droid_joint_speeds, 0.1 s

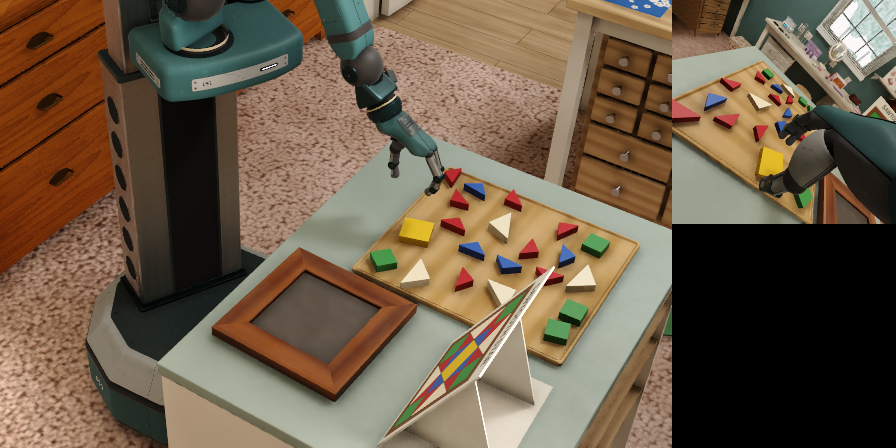R joints -24 27 126 -11 0, 510 217 107, 2 0 -100, 91 41 2, 61, tips 15 9 125, 24 85 125, 7 85 125. Torso joints 644. Base. Camera 1789 -756 1352, -64 41 -65, 51 86 4

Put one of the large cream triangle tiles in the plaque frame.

[-0.01, 0.02, -0.02, 0.01, 0.01, 0.36, 0.000, 0.000, 0.000, 0.000, 0.000, 0.000, 0.000, 0.000, 0.000, 0.000, 0.000, 0.000, 0.00]
